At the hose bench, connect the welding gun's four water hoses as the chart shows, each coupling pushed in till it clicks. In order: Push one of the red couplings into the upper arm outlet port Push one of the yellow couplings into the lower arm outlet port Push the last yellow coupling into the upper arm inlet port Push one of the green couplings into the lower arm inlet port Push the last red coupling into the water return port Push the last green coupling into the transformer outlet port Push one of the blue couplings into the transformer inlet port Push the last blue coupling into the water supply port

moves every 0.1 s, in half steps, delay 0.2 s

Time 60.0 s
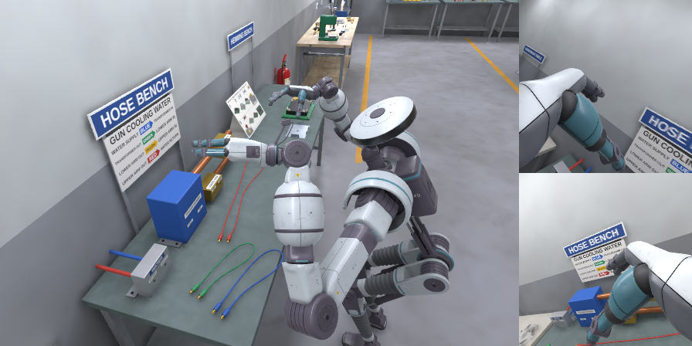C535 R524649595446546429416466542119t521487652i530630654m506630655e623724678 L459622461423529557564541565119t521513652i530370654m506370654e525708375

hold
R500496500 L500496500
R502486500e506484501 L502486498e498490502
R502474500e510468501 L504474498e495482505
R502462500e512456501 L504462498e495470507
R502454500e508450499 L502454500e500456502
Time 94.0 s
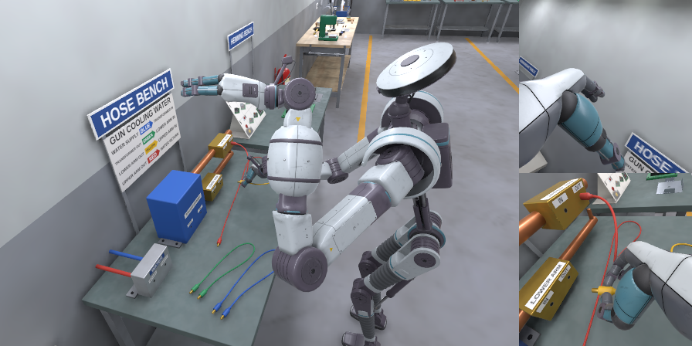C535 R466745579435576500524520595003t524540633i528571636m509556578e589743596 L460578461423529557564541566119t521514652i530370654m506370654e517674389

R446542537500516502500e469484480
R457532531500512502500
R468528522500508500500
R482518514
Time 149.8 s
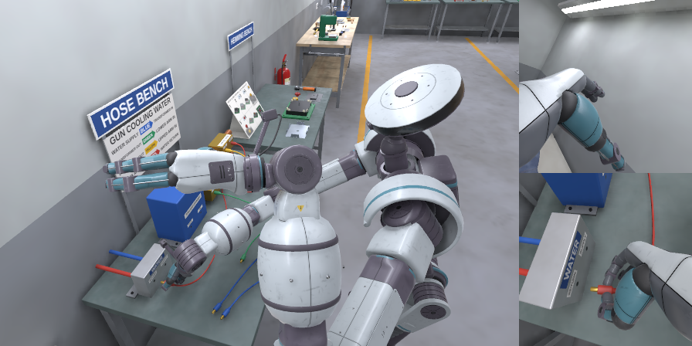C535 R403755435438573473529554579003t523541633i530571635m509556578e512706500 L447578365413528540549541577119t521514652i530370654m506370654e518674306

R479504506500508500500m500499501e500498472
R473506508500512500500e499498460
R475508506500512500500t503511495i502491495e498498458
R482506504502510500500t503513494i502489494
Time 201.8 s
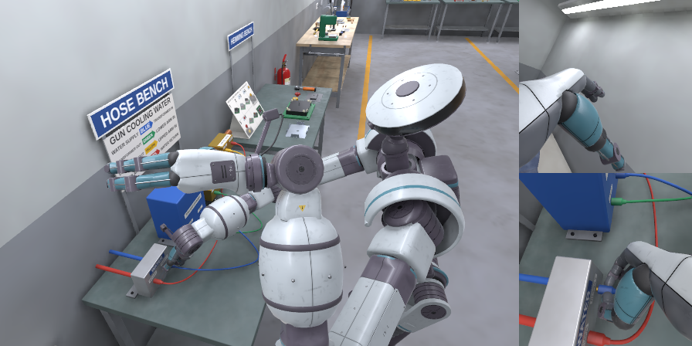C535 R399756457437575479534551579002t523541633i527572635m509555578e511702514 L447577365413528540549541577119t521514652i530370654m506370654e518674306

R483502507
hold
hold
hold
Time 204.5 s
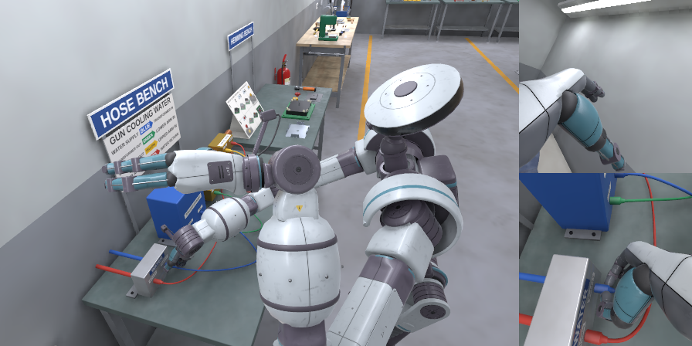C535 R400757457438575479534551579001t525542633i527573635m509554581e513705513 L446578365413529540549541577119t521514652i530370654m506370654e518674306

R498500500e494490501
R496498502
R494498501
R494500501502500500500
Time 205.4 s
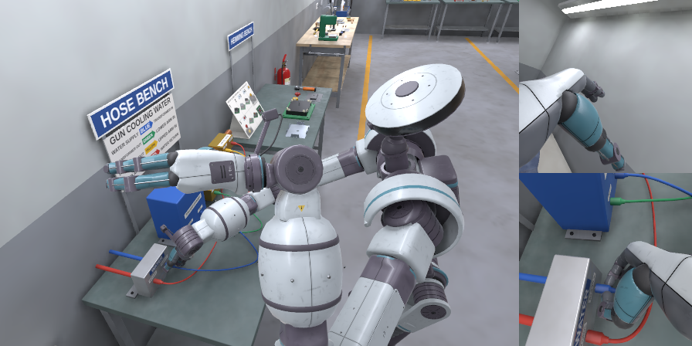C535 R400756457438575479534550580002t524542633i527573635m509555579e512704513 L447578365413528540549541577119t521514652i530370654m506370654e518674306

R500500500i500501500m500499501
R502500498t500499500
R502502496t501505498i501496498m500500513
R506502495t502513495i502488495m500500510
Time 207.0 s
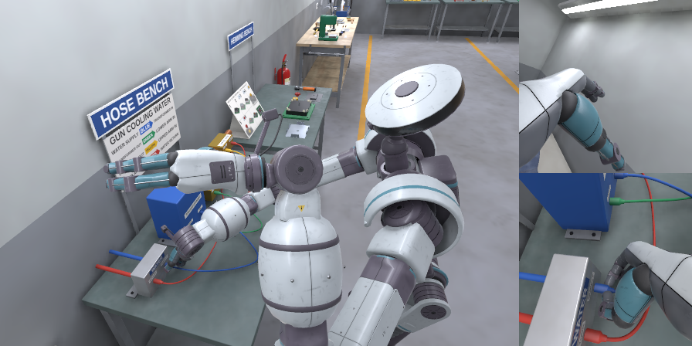C535 R400756456438575479534550580001t523543633i527573635m509555579e512704513 L447578365413528540549541577119t521514652i530370654m506370654e518674306

R492502503
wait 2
R496502502t502511495i502489495
R498500502t501500500i500499500
R498500500t500499500i500501500
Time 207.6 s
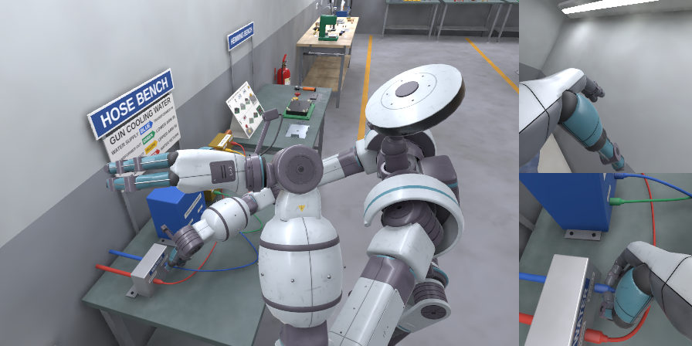C535 R400756456437575479534550580001t522543633i527573635m509555579e512704513 L447577365413528540549541577119t521514652i530370654m506370654e518674306

hold
R500502498t500500499
R502504498t503504499i501496499m500499514
R506504497t503512496i502489495m500499511
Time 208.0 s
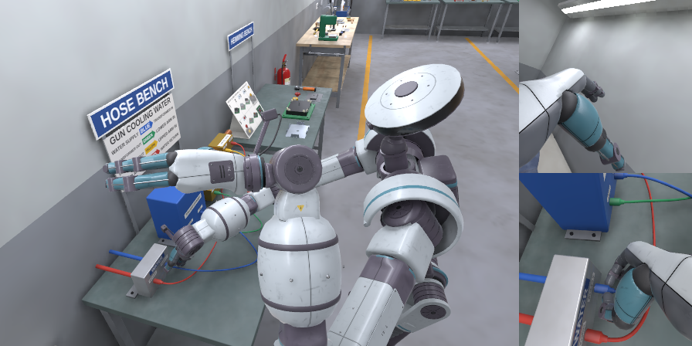C535 R400756456438575479534550580004t522541633i527575636m509555579e512704513 L447578365413528540549541577119t521514652i530370654m506370654e518674306

R506504497t504517493i503484492m500500504
R504504496t503518491i503484490m500500496
Rt503520490i503483490
Rt503516492i503486493m500500496
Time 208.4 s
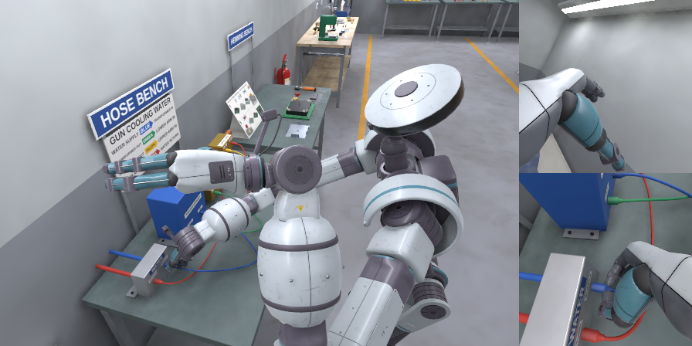C535 R401757456438575479534550580000t524544633i527572634m509554587e512705514 L447578365413528540549541577119t521514652i530370654m506370654e518674306

R498500502t502512494i501490495m500500496
R494496501t502512493i499488494m500500496
R492496503t503514492i500486493m500500496
R490498505t504516491i502484492m500501497
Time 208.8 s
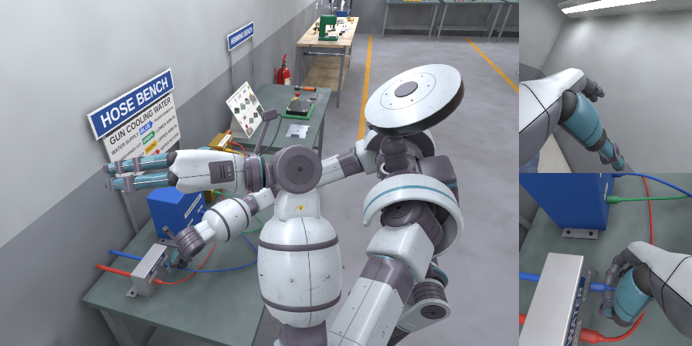C535 R401757456438576479534550580000t522546632i527571634m509554581e513705513 L447578365413528540549541577119t521514652i530370654m506370654e518673306

R488498505t505518490i504483491
R485496507t505519490i502481490m500501499
R479490508i497482490e492482501
Re494486501
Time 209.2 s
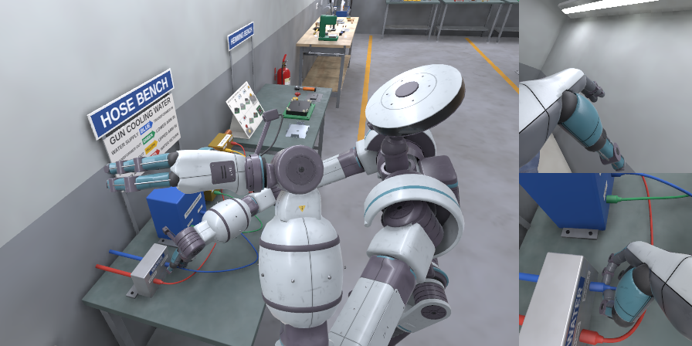C535 R401757456438575480535550579000t521547632i527570633m509555579e512705513 L447577365413528540549541577119t521514652i530370654m506370654e518673306

hold
hold
hold
R485496507
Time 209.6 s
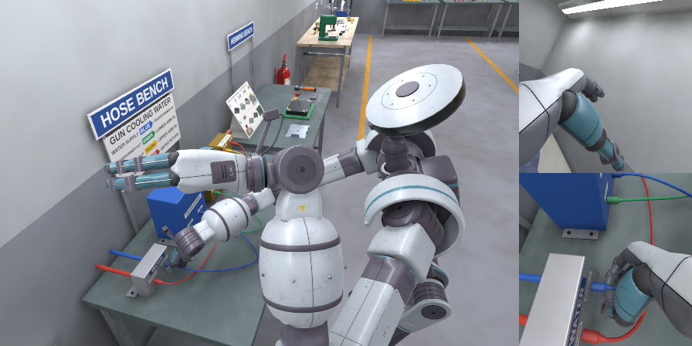C535 R401757456438575480535550579000t521548632i529571634m509556578e512704513 L447577365413528540549541577119t521514652i530370654m506370654e518673306

R490496505
R492498503
R494498501
R498498502e504508500
R500498500e506510501
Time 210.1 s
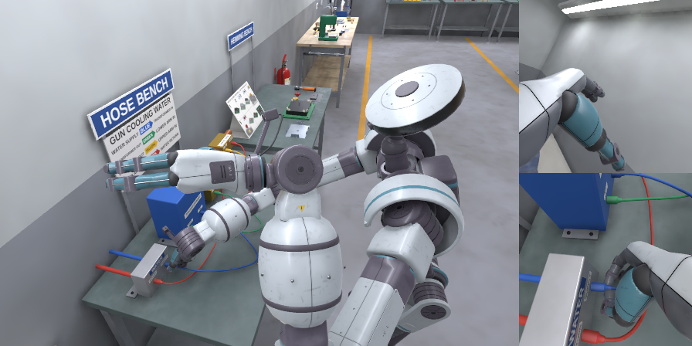C535 R401757456437575480535550579000t521548632i529571634m509556578e512705513 L447577365413528540549541577119t521514652i530370654m506370654e518674306

Rt506518490i502481490
hold
hold
hold
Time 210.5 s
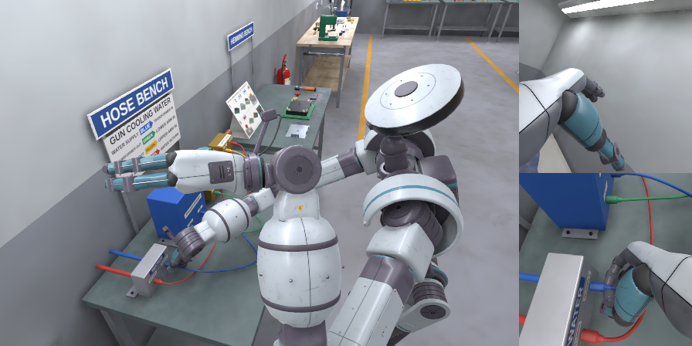C535 R402757456438576480535550579000t522548632i528569634m509556578e513706513 L446578365413528540549541577119t521514652i530370654m506370654e518674306

R498500502t505516491i503485491m500500501
R496500502t503505497i501496497m500499506
Rt503492501i499508501m500498510
R498498502t502486503i498513502m500500508
R506488499t502485503i498513501m499501510
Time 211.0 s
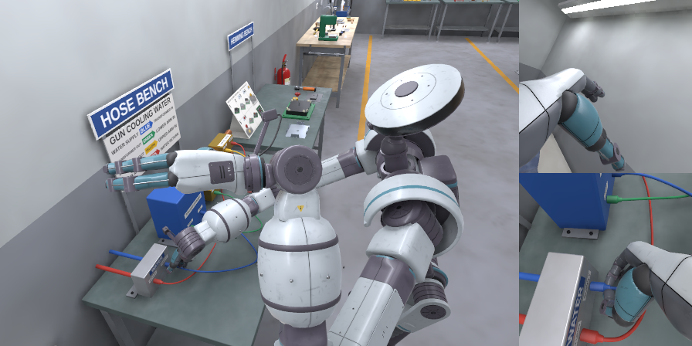C535 R402757456438575479534550580000t522547632i528570634m509555582e513706513 L447578365413528540549541577119t521514652i530370654m506370654e518674306

R516474495t500491500m499501510
R531458491t500498499i499502500e509516509
R543448488t500501499i500499500m500500502e513524507
R554448485m500500498e516528503
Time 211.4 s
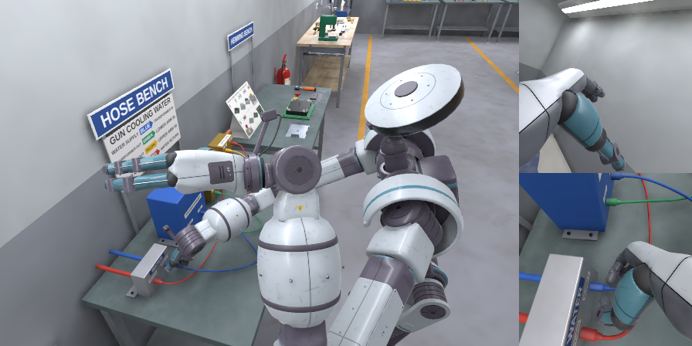C535 R405752455438575479534550580016t524533634i526584635m508555596e514707515 L446578365413528540549541577119t521514652i530370654m506370654e518674306

R554446483t500501500e516526501
R550456482m500500498e514524497
R541464486e510518495
R523480492500502500500
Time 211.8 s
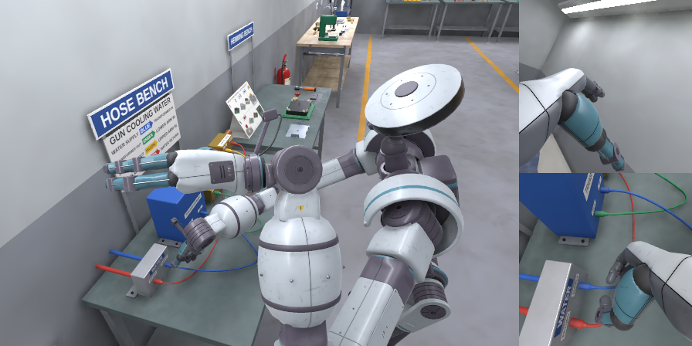C535 R416741451438575479534550580015t524534634i526583635m508555594e517713515 L447578365413528540549541577119t521514652i530370654m506370654e518674306

hold
R500500500
hold
R498500500
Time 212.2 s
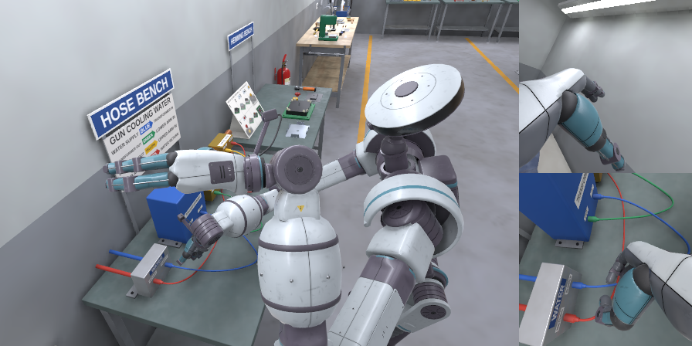C535 R419739450437575479534550579014t524534634i526583635m508555593e518714515 L447578365413528540549541577119t521514652i530370654m506370654e518674306

R486512505502498504500
R471526508503498508500
R461534511505500512500
R459534511505500514500
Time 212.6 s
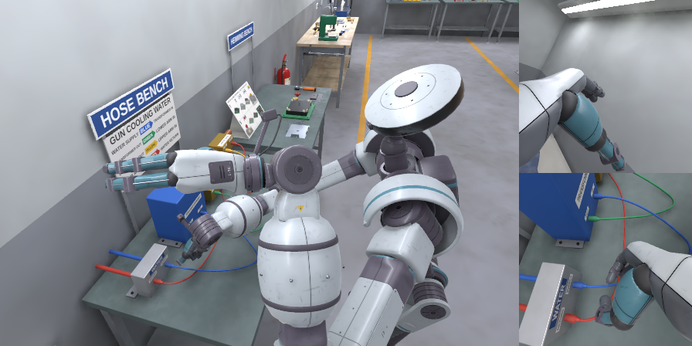C535 R417740451436574480533550580014t524534634i526583635m508555593e518714515 L447578365413528540549541577119t521514652i530370654m506370654e518674306

R459534513505498514500
R461536513503498512500
R463538513501500508500
R467540511e497496492
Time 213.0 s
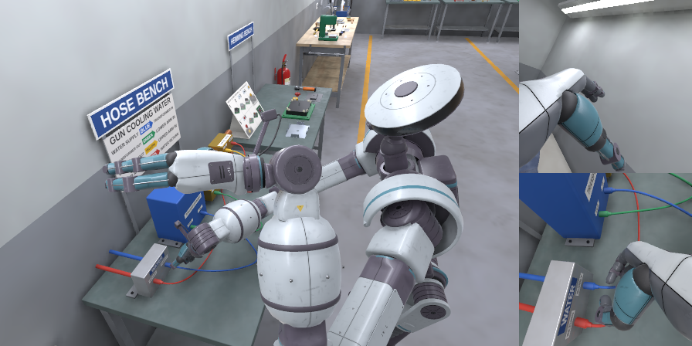C535 R408747454430569482528550582014t524534634i526583635m508555593e518715514 L446578365413529540549541577119t521514652i530370654m506370654e518674306

R475536508
R486530505
R496518502
R498506500
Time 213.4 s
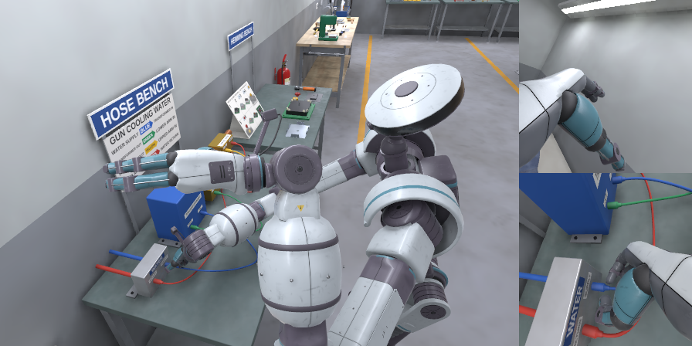C535 R401755456428567482527550582014t524534634i526583635m508554593e518715512 L446578365413528540549541577119t521514652i530370654m506370654e518674306

hold
Rt500503500i500497500
Rt500504500i501495500
R500502500
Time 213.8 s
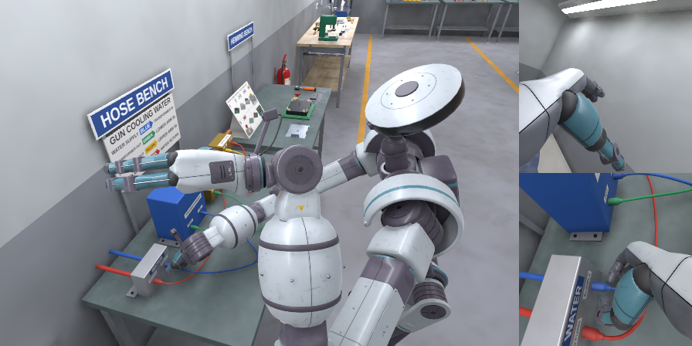C535 R401756456428567482527550582014t524534634i526583635m508554592e518715512 L447578365413528540549541577119t521514652i530370654m506370654e518674306

Rt500503499i501495500
Ri500495500
Rt500501500i500495500
Rt500502500i500501500
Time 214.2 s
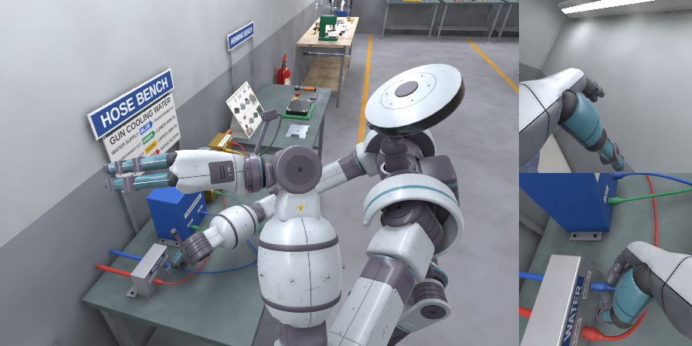C535 R401757456428567482527550582006t524539633i527576635m508554592e518715512 L447578365413528540549541577119t521514652i530370654m506370654e518674306

Rt500503501i500501500
Rt500504500
Rt500504500
Rt500504500
Rt500504500
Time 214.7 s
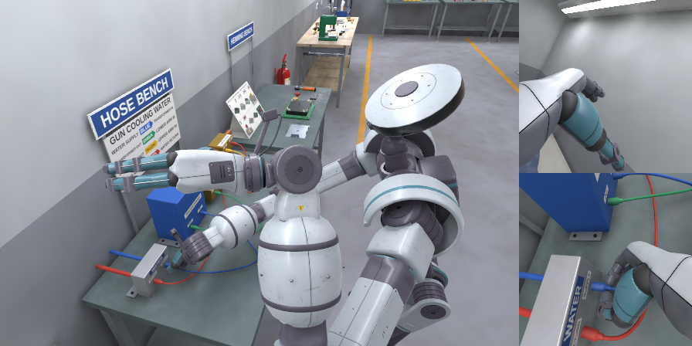C535 R401757456428567482527550582002t524543633i527576635m508554592e518715512 L447578365413528540549541577119t521514652i530370654m506370654e518674306

Rt500503500
Rt500503500
Rt500502498i500496498
Rt500503498i501495498m500500498
Rt500503497i501494498m500500497
Rt501504497m500500497
Rt501505497i501494498m500500498
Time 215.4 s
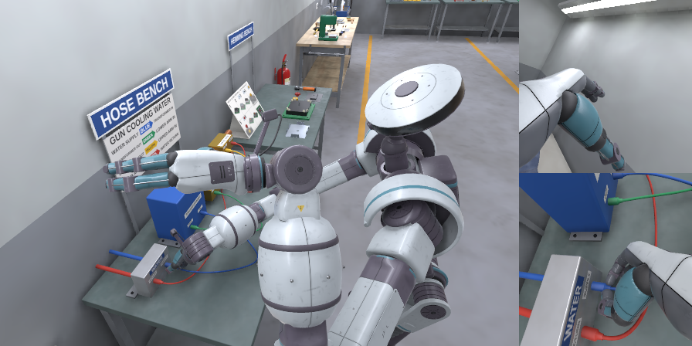C535 R401757456428567482527550582000t524546633i527575635m508554591e518715512 L447578365413528540549541577119t521514652i530370654m506370654e518674306

Rt501506497m500500498
Rt501507497i501494497
Ri501493497
Rt501508496m500500499
Rt501509496i502492496
hold
Rt501510495i502491495m500501499
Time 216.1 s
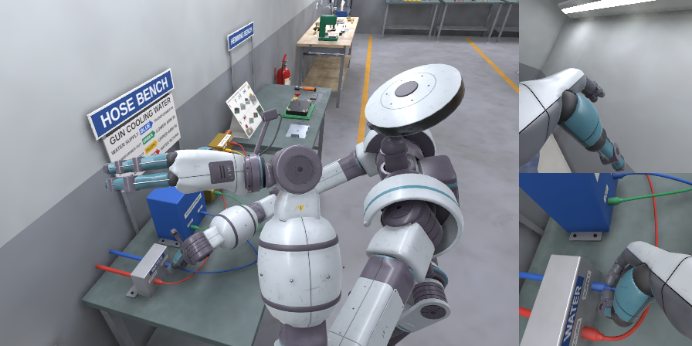C535 R401757456428567482527550582000t524546633i527574635m508555586e518715512 L447578365413528540549541577119t521514652i530370654m506370654e518674306

R498500500
R496500502t501511495i502489495m500500498
R492500503
R490500503t501512494
R490500505i502488494m500500499e494490503
R487500507t502513493e492488505
R485500507i502487493m500500499e494490501
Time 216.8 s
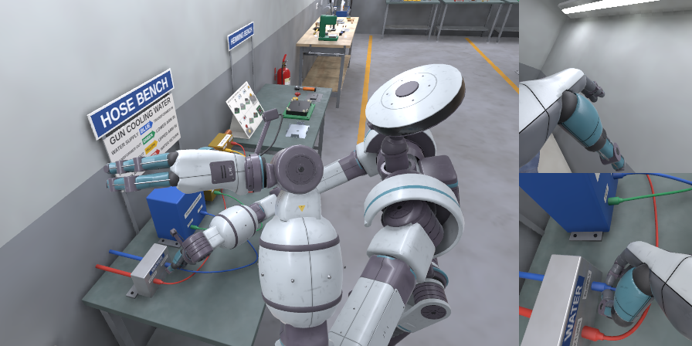C535 R401757456428567482527551582000t524546633i527574635m508555584e518715512 L447577365413528540549541577119t521514652i530370654m506370654e518674306

hold
Rt503514493i503486493m500500499
hold
Rt503515492i503485492m500500498
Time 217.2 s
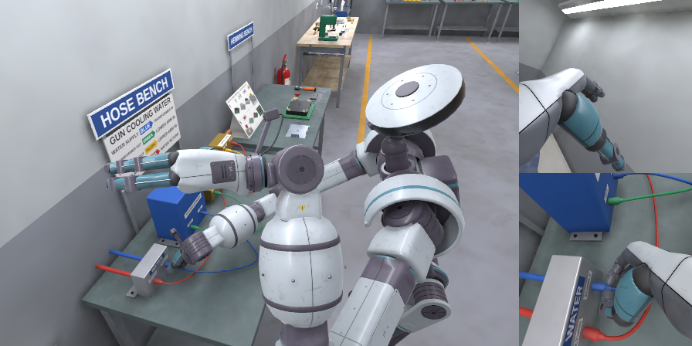C535 R401756456428567482527551582000t523546633i527575635m508555583e518714513 L447577365413528540549541577119t521514652i530370654m506370654e518674306

R485502507
R483502509t503516491i503484491
R481500508
Rt504517491
Ri503484492m500501499
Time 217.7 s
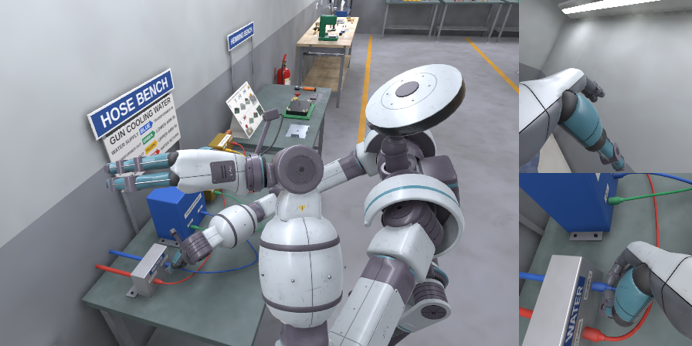C535 R401757456428567482527551582000t522547633i527574634m509555581e517714512 L447577365413528540549541577119t521514652i530370654m506370654e518674306

Rt504518490i503483492
hold
Rt505519489i504482491m500500499
hold
Rt505517490i504483491m500499500
R481500506t504507495i502492496m500499505
Rt502493501i497503499m500500507
R484494505t503488502i492508500m500498510
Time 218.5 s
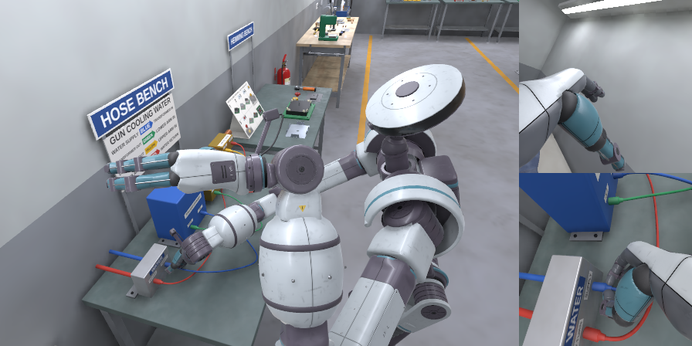C535 R400757456428567482527551582000t522547632i533574635m508555580e517714512 L447577365413528540549541577119t521514652i530370654m506370654e518674306

R492492503t504487503i496508501m500499511
R504482498t503490501i498507501m500500510
R519468494t500497500i499502500m500502508
R533454489t499501499i500499500
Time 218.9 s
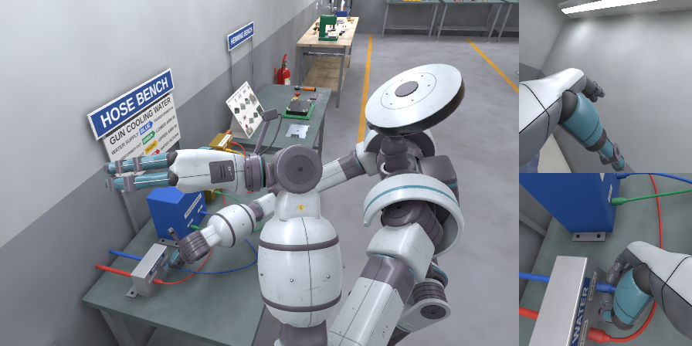C535 R399755456428567482527551582013t524535634i526582635m509553591e517713512 L446578365413528540549541577119t521514652i530370654m506370654e518674306

R547446486m500500499
R554446485m500499497e511514511
R554450485e512518505
R548458484m500500498e510516501
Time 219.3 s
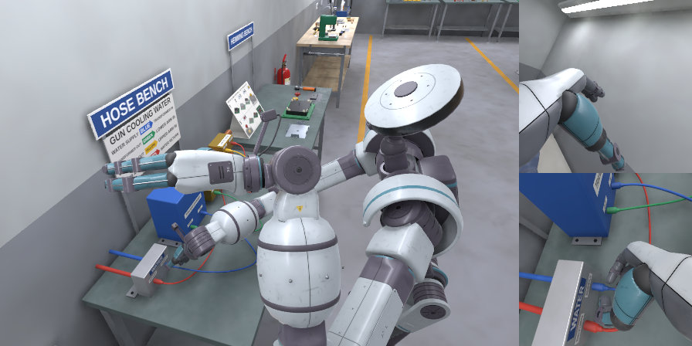C535 R407746454428567482526551582014t524534633i526582635m509555596e518715515 L446578365413528540549541577119t521514652i530370654m506370654e518674306

R535470489e508510499
R516484495
R504496498
hold
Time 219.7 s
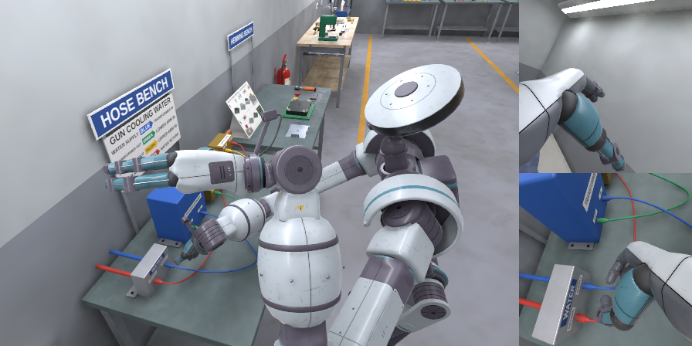C535 R416738451428567482526551582014t524534633i526582635m509554593e520717515 L447578365413528540549541577119t521514652i530370654m506370654e518674306

hold
R517488515502496500500
R535476535502492500500
R551464555502490500500
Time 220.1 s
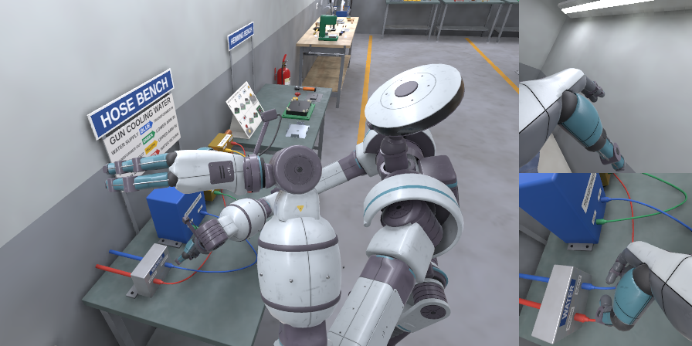C535 R416737451428567482526550582014t524534633i526582635m509555593e521718517 L446578365413528540549541577119t521514652i530370654m506370654e518674306

R561458565502488498500e525506584
R566454570502486498500e528500593
R568454572502484498500e532498593
R570454572504484498500e536496589
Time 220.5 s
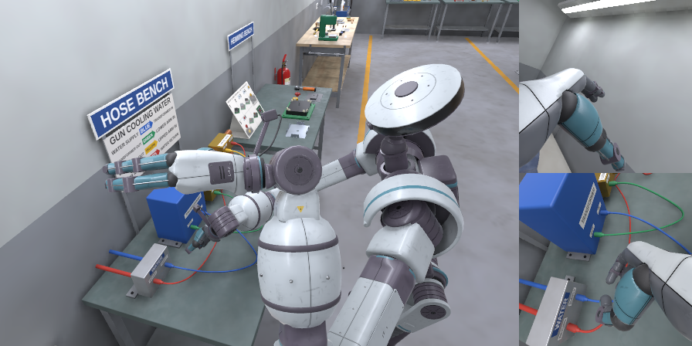C535 R429728464430567476518549585014t524534633i526582635m509555593e526719533 L447578365413528540549541577119t521514652i530370654m506370654e518674306

R570452572504486498500e534486593
R568452572504486498500e533470601
R568456576504484498500e537462604
R565458580502482498500e549468603
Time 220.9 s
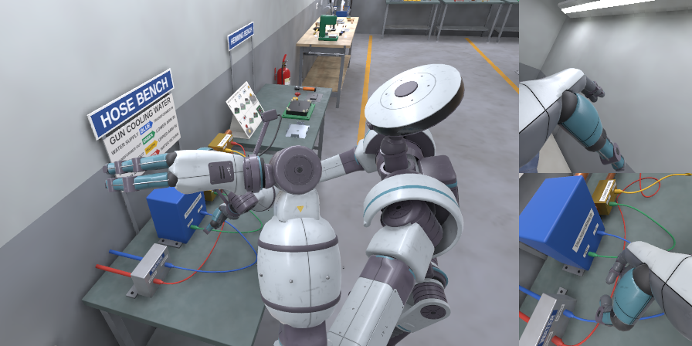C535 R442719477432568471510547588014t524534633i526582635m509555593e533717553 L447578365413528540549541577119t521514652i530370654m506370654e518674306

R563464586502482498500e560476598
R556468591504482498500e570476596
R552474595504482498500e580472597
R548480598504482498500e592470598
